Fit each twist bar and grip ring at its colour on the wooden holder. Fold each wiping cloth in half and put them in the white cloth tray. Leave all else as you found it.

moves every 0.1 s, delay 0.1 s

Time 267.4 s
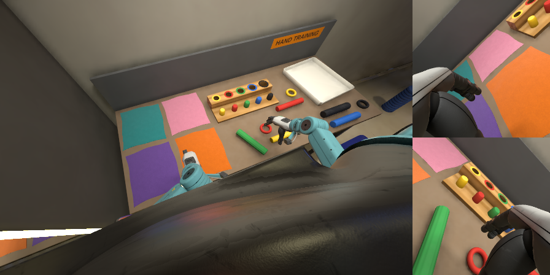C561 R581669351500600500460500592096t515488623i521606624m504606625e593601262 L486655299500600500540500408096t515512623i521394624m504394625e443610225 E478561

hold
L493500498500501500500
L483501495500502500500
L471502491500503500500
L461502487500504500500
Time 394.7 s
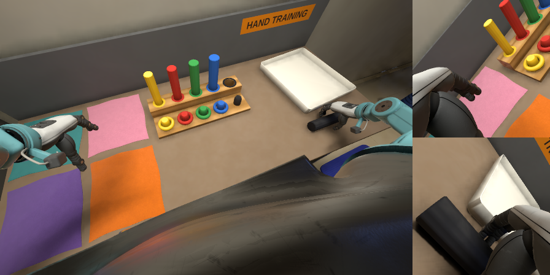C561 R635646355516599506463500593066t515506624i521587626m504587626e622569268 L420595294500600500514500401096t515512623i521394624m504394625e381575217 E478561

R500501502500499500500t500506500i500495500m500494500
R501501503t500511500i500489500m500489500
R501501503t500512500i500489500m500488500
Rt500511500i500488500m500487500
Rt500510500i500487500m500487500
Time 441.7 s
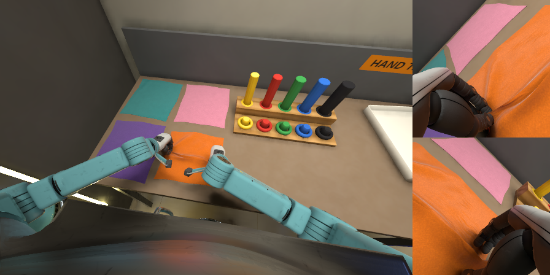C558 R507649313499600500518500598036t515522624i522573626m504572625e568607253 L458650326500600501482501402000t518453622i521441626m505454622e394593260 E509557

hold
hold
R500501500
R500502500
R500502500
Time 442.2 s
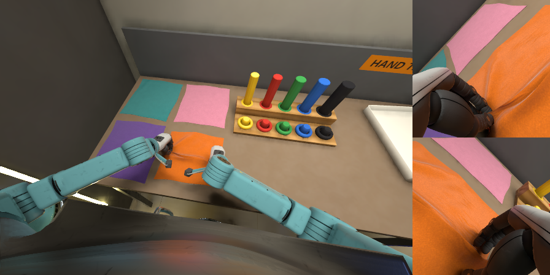C558 R507650313499600500518500598036t515522624i522573626m504572625e568607253 L458650326500600501482501402000t518453622i521441626m505454622e394593260 E509557

R500502500
R500503500
R500503500
hold
hold
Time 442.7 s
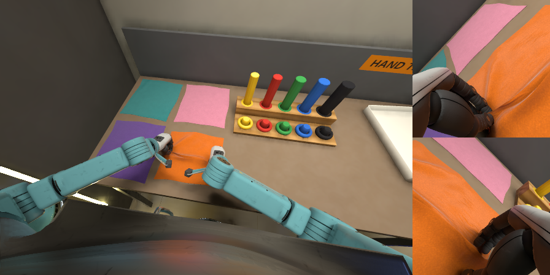C558 R507650314499600500518500598036t515521624i521572626m504572625e568607253 L458650327500600501482501402000t518453622i521441626m505454622e394593260 E509557

Ri499500500
Rm499501500
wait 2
Rt500493501i500506500m500507501
Rt500486500i500513499m500515500
R500502500t500478500i500521499m500523500
Rt500470498i500522499m500528498
Rt501469496i500515500m501528497
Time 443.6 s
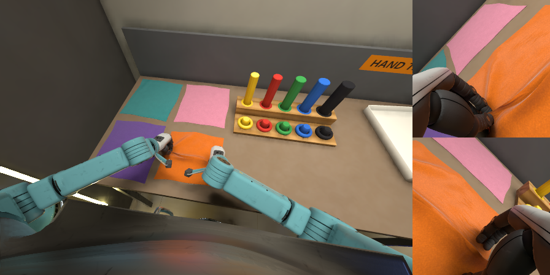C558 R507650314499600500518500598056t515513625i521584625m504583625e567607253 L458650327500600501482501402000t518453622i521441626m505454622e394593260 E509557

Rt501477495i500506500m501524497
Rt500498500
Rt500509502m500499501
Rt500512503m500488503
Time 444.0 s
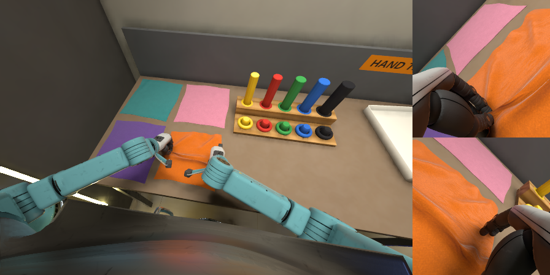C558 R507651313499600500518500598096t516483621i521598625m504611622e567607253 L458650327500600501482501402000t518453622i521441626m505454622e394593260 E509557

R501502500t500507502i501500501m500487503
Rm500491502
R500503500t500502501m499492502
R500503500t499503501i500501500m499497501
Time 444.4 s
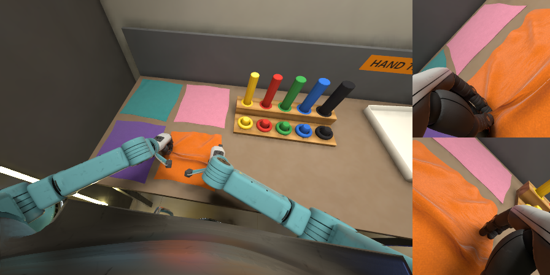C558 R507651314499600501518500598091t516494624i521597626m505603625e568607253 L458650327500600501482501402000t518453622i521441626m505454622e394593260 E509557

Rt500507501i500498500m500497501
Rt500511502i500495501m500496501
Rt500513502i500494501m500495501
R500502500
hold
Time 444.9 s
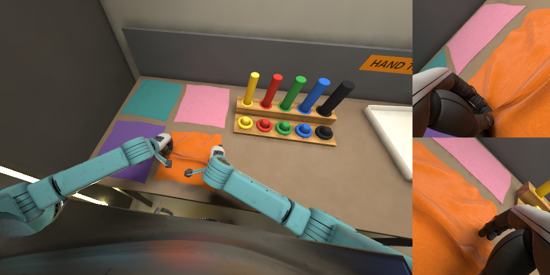C558 R507650314499600501518499598084t515499625i521594627m504602625e568607253 L458650327500600501482501402000t518453622i521441626m505454622e394593260 E509557

Rm500496500
hold
hold
Rt500505500
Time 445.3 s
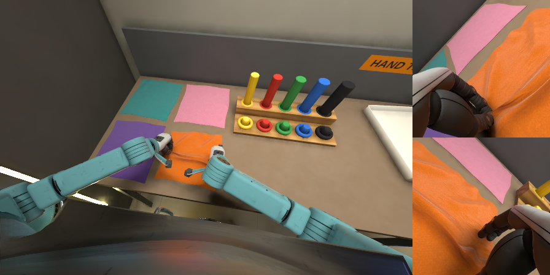C558 R507650314499600500518500598078t515503626i521593627m504600625e567607253 L458650327500600501482501402000t518453622i521441626m505454622e394593260 E509557

hold
R500502499t500504500i500499500
Rt500502500
Rt500500499i500500499
Rt500498499i500501499m500499500
hold
Rm500497500
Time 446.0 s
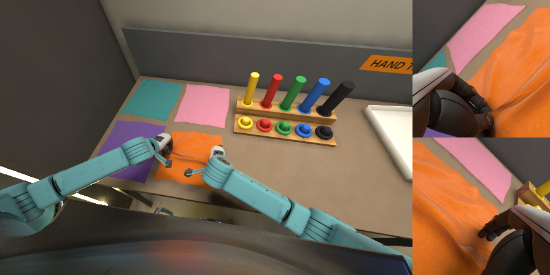C558 R507650314499600500518500598079t515503625i521593626m504600625e567607253 L458650326500600501482501402000t518453622i521441626m505454622e394593260 E509557

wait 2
R500497500t500498500
R500492500
R500489500499500499500t500494500i500504500m500499501
R500489500t500494500i500505500m500501500
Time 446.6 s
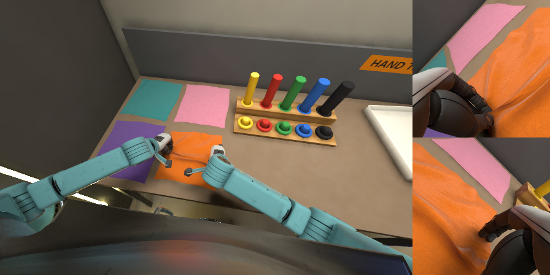C558 R507648313500600500518500598080t515501625i521594626m504597625e567607253 L458650326500600501482501402000t518453622i521441626m505454622e394593260 E509557

R500493500
hold
hold
R499498504501500500500t500501500i500498500m500497500
R499497508t500507500i500493500m500491500
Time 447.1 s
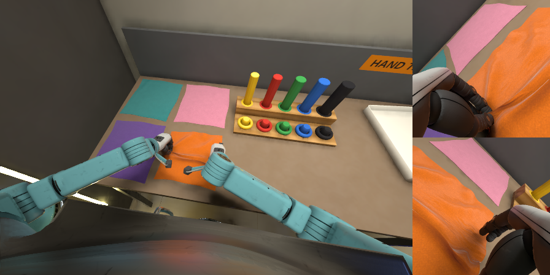C558 R508646313500600499518501598088t515495625i521599626m504598625e567606254 L458650326500600501482501402000t518453622i521441626m505454622e394593260 E509557

R500498509t500510500i500489500m500488500
R501500509t500510499i500490499m500488500
R501501509t500509499i500490499m500494500
R501501508t500509500i500496500m500495500
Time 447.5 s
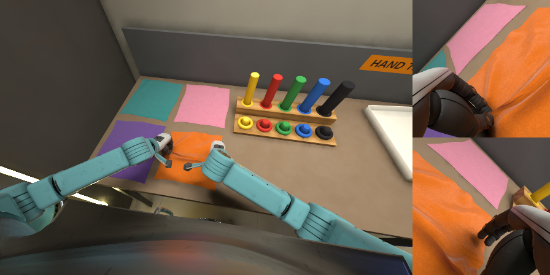C558 R507645317500600500518500598068t515504625i521588626m504586625e566606256 L458650326500600501482501402000t518453622i521441626m505454622e394593260 E509557

Rt500504500i500495500m500496500
R501501501t500500501i500499500m500499500
R500504500t500503500i500496500m500499500
R500508500t500501500i500498500m500499500
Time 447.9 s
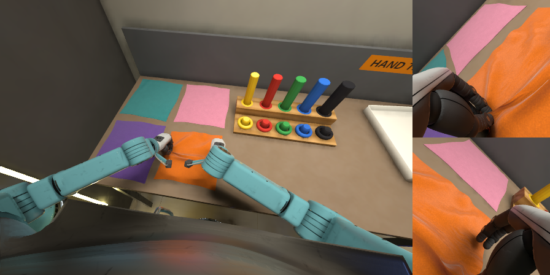C558 R508645319500600500518500598056t515511624i521582625m504582625e566605256 L458650326500600501482501402000t518453622i521441626m505454622e394593260 E509557

R500509500
R500508500t500506500i500495500m500496500
R500506500t500501500i500500501m500499500
R500504500i500501500
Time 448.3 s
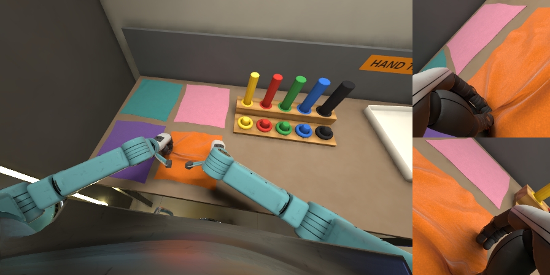C558 R508649319500600500518500598052t515513625i521579625m504580625e566606256 L458650326500600501482501402000t518453622i521441626m505454622e394593260 E509557

hold
Rm500501500
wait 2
R500501501
R500502501
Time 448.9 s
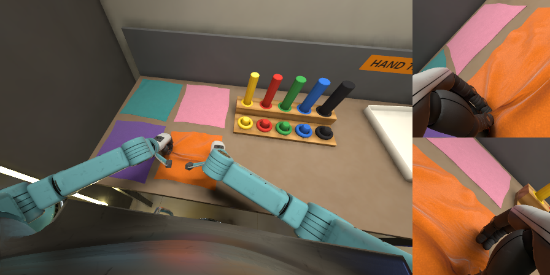C558 R508650319500600500518500598052t515513625i521580625m504580625e566606255 L458650326500600501482501402000t518453622i521441626m505454622e394593260 E509557

R500502500
R500503500
R500503500
R500504500
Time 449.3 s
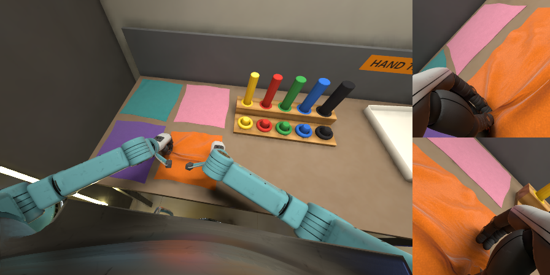C558 R508650319500600500518500598052t515513625i521580625m504580625e566606255 L458650327500600501482501402000t518453622i521441626m505454622e394593260 E509557

hold
R500503499
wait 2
Rt500503500i500497500m500498500
Rt500505500i500495500m500495500
R500503500
Ri500495500
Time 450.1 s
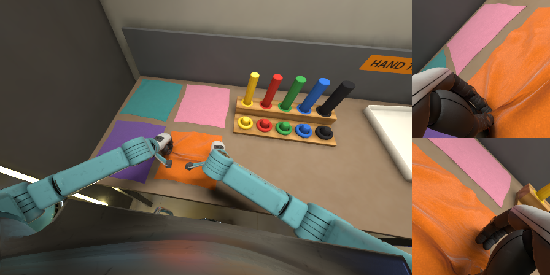C558 R508650319500600500518500598051t515514625i521579625m504580625e566606255 L458650327500600501482501402000t518453622i521441626m505454622e394593260 E509557

Rt501505500i500495500m500495500
Ri500495500
R500502500t501501500i500495500m500495500
Ri500495500m500495500
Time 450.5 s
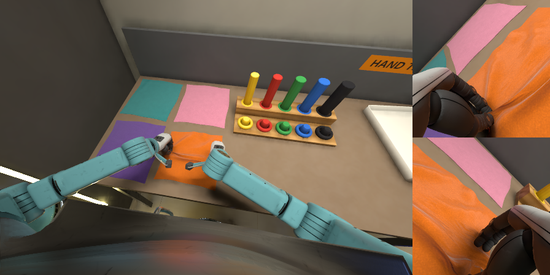C558 R508650319500600500518500598045t514514625i521572625m504576625e566606255 L458650327500600501482501402000t518453622i521441626m505454622e394593260 E509557

R500503500i500495500m500495500
Ri500495500m500495500
Ri500495500m500495500
Ri500495500m500494500
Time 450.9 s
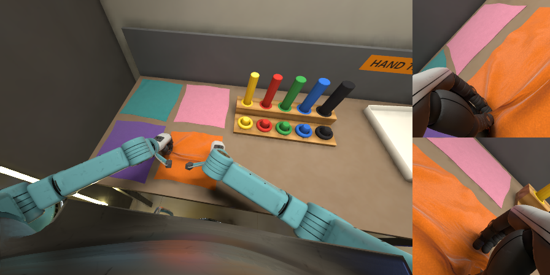C558 R508650319500600500518499598042t514513625i521566625m504573626e566606255 L458650327500600501482501402000t518453622i521441626m505454622e394593260 E509557

Ri500495500m500499500
Ri500494500
Ri500494500
Ri500493500
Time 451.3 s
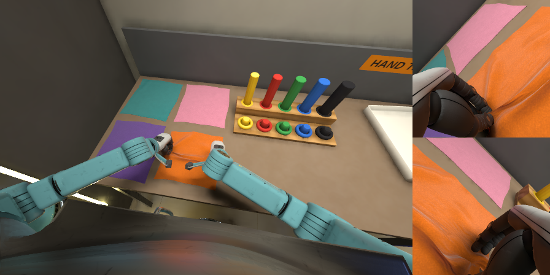C558 R508650319500600501518499598038t515513625i521562626m504571626e566606255 L458650326500600501482501402000t518453622i521441626m505454622e394593260 E509557

Rt500505500i500496499m500498500
Rt500509499i500493497m500496499
Rt501512499i499491497m500495499
hold
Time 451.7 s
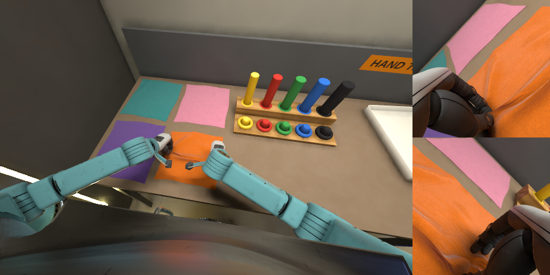C558 R508650319500600501518499598032t515517625i521560626m504570626e566606255 L458650326500600501482501402000t518453622i521441626m505454622e394593260 E509557

Rt501509499m500497500
Rt500507499i500495499m500497500
Ri500495499m500497500
Rt500504499i500495499m500497499
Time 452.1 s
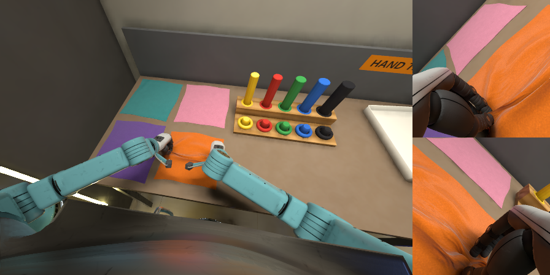C558 R508650319500600501518499598018t516526624i520553624m504565625e566606255 L458650326500600501482501402000t518453622i521441626m505454622e394593260 E509557

R501504499t500504499i500495499m500497499
hold
R501503499m500498500
Rt500504500i500498500
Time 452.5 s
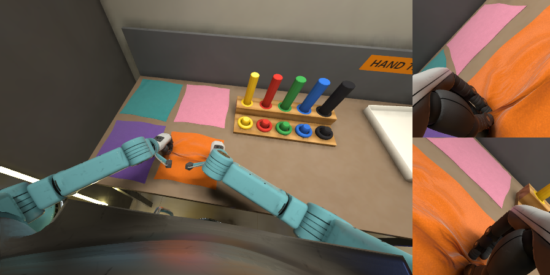C558 R508651319500600501518499598011t515529623i521548624m504561624e566606255 L458650327500600501482501402000t518453622i521441626m505454622e394593260 E509557

Ri500498500m500498501
Rt500505499i500497499m500498500
Rt500506499i500496499m500497500
hold
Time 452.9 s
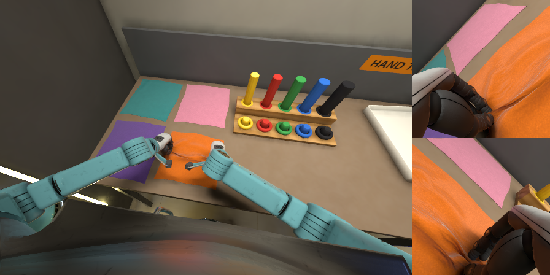C558 R508650319500600501518499598009t515529624i521547624m504559624e566606255 L458650327500600501482501402000t518453622i521441626m505454622e394593260 E509557

hold
Rt501507499i499496499m500498500
Ri499496498m500498500
Rt501507499
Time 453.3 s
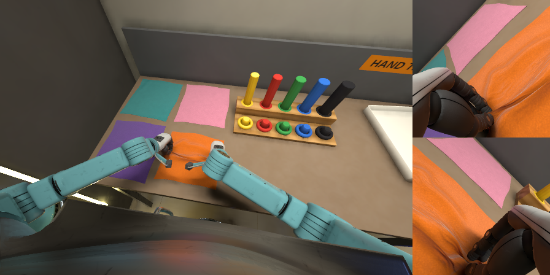C558 R508650319500600501518499598006t514530624i521545624m504557624e566606255 L458650327500600501482501402000t518453622i521441626m505454622e394593260 E509557

Rt501508499m500498500
hold
Rt502509498
Rm500499500
R501503500m500499500
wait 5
R502501500 L500499501
R502498500 L500497501
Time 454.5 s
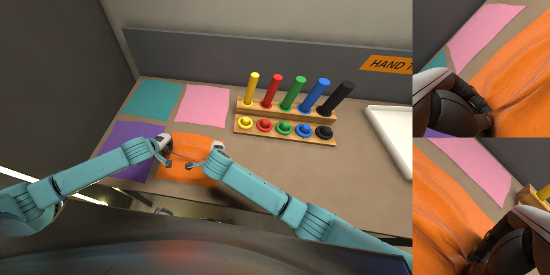C558 R507650319500600500518500598004t514530624i521544623m504554624e566606255 L458650327500600501482501402000t518453622i521441626m505454622e394593260 E509557

R501495500 L500493500
R500492500 L500490500
R500490500 L500489500
R500489500 L501490500
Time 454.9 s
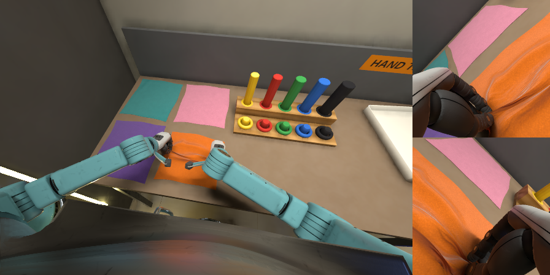C558 R508649319500600500518500598003t514530624i521544623m504554624e566606255 L458648326500600500482501402000t519453622i521441626m505454622e393592260 E509557

R500490500 L501490500
R500490500t502509498 L500490500
R500490500 L500490500
R500490500 L500490500
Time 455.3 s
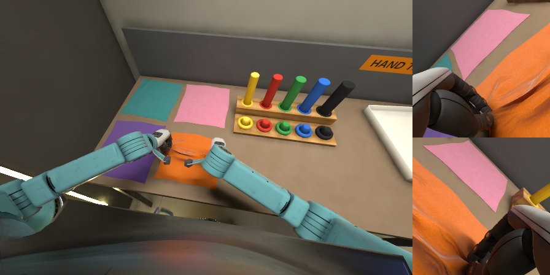C558 R508644319500600500518500598003t514531624i521544623m504554624e566605256 L458643326500600501482501402000t519453622i521441626m505454623e392591261 E509557

R500491500m500499500 L500491500
R500492500 L500492500
R499494500 L500494500
R500495500 L500496500
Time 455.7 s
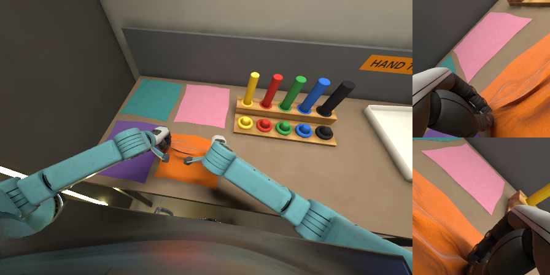C558 R508640319500600500518500598003t514531624i521544623m504553624e566605257 L458639326500600500482501402000t519453622i521441626m505454623e392590262 E509557

L500498500
hold
hold
hold
hold
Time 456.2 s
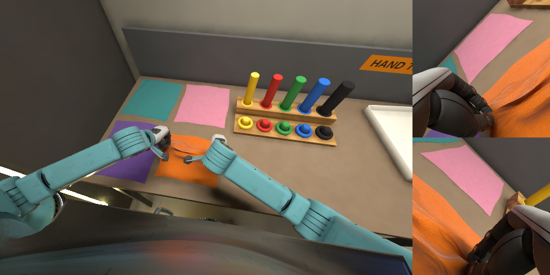C558 R508639319500600500518500598003t514531624i521544623m504553624e566605257 L458638326500600500482500402000t519453622i521441626m505454623e392590262 E509557

R500495500 L500495501
R500490500 L500490501
R500484501 L500484501500499500500
R501480501500499500500e501495509 L500481501
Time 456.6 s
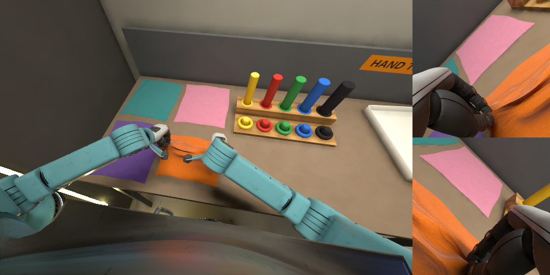C558 R508636319500600500518500598003t514531624i521544623m504553624e565605258 L458635327500600500482501402000t519453622i521441626m505454623e391589263 E509557

R501479502 L499480501
R501479502500499500500 L499479502499499500500
R500479502500499500500 L499479502
R501479502 L500479502500499501500
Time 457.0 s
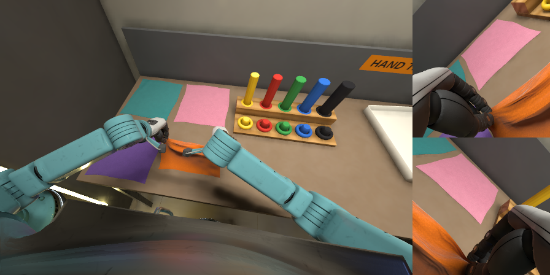C558 R508627320500600501516499599002t514531624i521544623m504553624e565603261 L458626327501600500484500401000t519453622i521441626m505454623e391588266 E509557

R501479503499499500500 L500480503500499501500
R501479504 L500480504
R501480506500499500500 L500480505
R501480507 L501480506500499500500
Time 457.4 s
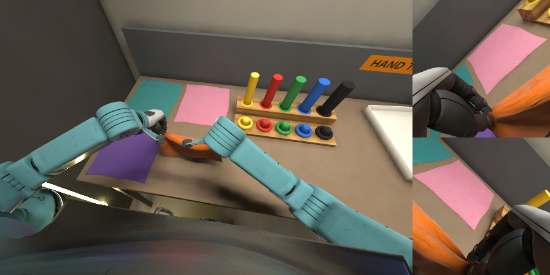C558 R509618321500600500515500599002t514531624i521544623m504553624e564601265 L458618329500600500485500401000t519453622i521441626m505454623e391586269 E509557

R502480508500499500500 L501481507e503494513
R502481508 L501481508
R502483508 L501483507500499500500
R502485507 L501485506
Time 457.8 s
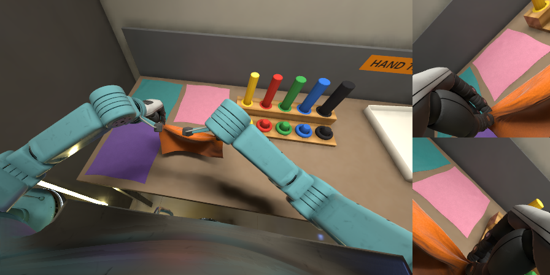C558 R509610324500600500514500599002t513531624i521544623m504553624e562598269 L458610332500600500486500401000t519453622i521441626m505454623e393584274 E509557

R501488505500499500500e501493509 L501488505
R501492504 L500492504
R501496502 L500496502
hold
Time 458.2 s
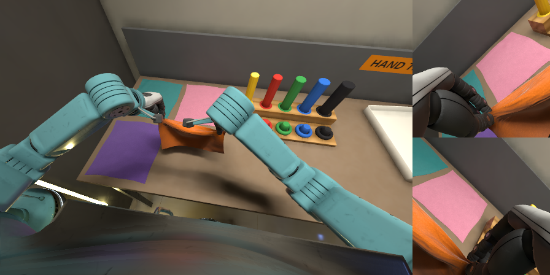C558 R510605326500600500513500599002t513531624i521544623m504553624e562595273 L459605333500600500486500401000t519453622i521441626m505454623e394583278 E509557

hold
hold
hold
hold
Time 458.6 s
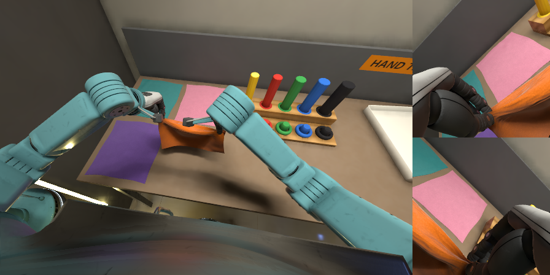C558 R510605327500600500513500599002t513531624i521544623m504553624e562595273 L459605333500600500486500401000t519453622i521441626m505454623e394583278 E509557

hold
hold
hold
hold
